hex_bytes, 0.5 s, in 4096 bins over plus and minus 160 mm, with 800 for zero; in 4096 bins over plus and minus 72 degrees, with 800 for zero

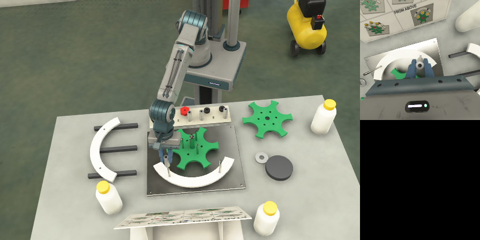R -123 1094 666, -3 97 -24, -99 0 12, 19. Base. Camera 1259, -5 79 61, 100 7 0

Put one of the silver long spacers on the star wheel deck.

719803B7C800800800FFB800800800
